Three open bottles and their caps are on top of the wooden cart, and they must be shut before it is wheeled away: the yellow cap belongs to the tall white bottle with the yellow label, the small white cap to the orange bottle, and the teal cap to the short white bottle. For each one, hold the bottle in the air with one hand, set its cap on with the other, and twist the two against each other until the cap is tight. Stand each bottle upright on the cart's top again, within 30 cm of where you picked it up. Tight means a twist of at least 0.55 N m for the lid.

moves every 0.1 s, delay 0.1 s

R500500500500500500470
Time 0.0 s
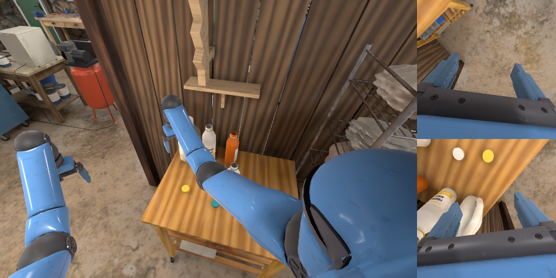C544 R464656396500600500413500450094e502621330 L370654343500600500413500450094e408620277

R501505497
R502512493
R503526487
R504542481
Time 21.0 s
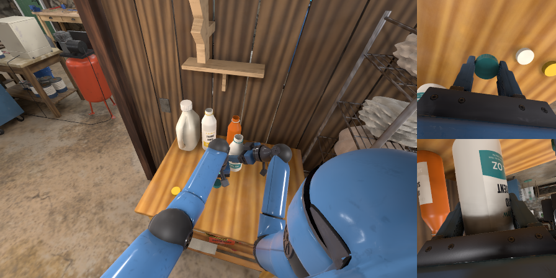C544 R526657388435555552437500422074e544657287 L508677360500600500401500489040e477610286

R489501495501499501500 L492467502500473500500
R489503492 L490454503500464500500
R494504489500498500500 L490446504500460500500
R496505485 L492442504499459500500
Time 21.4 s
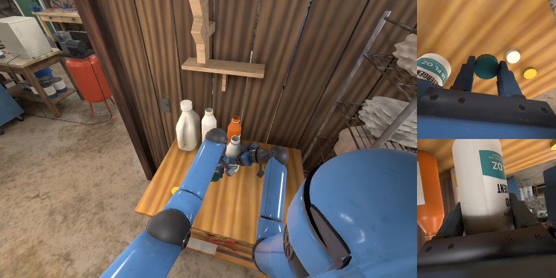C544 R522659386434554552438500421074e543658283 L504661361500600501414500449040e475610287

R485505480500499500500 L494440504499460500500
R470505475500499500500 L495443504500460500500
R464504474500498500500 L497452506501457499500
R466503477 L500463507501454499500
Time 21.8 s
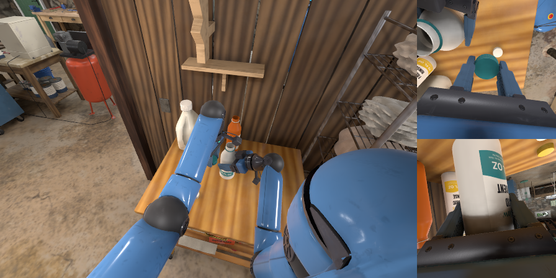C544 R511662375433555550440500420074e539659272 L502634364500600501470501405040e475599292

R472502482 L502479505500458500500
R478501486500499501500 L503493502499464500500
R486500491 L504501501499475500500
R492499495 L503502501500485500500
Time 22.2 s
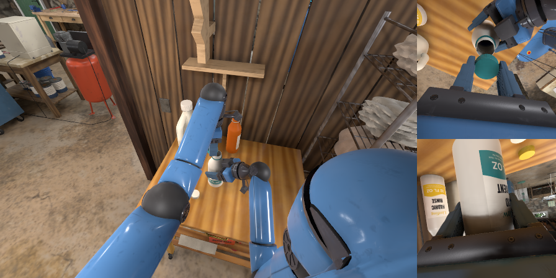C544 R501663369432554549441500419074e539659266 L503628366500600500524500403040e476593294

R496499497 L501501501500493500500
L500500500500498500500
hold
hold
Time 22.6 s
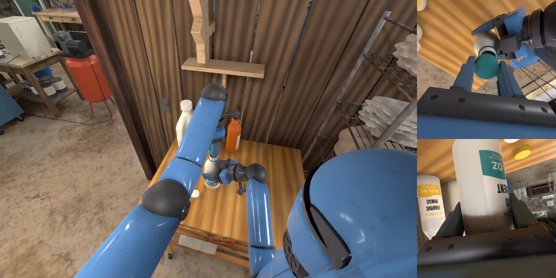C544 R500663369432554549441500419074e539659265 L503629366500600500530500405040e476592294

R501499500 L500500499
hold
L500502499
L501507498500500501500
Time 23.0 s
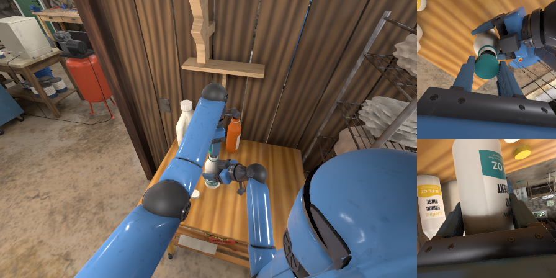C544 R500663369432554549441500419074e539659265 L503629366500600500530500405040e476593294

L502510497
L501511498
L500510500
L500510500
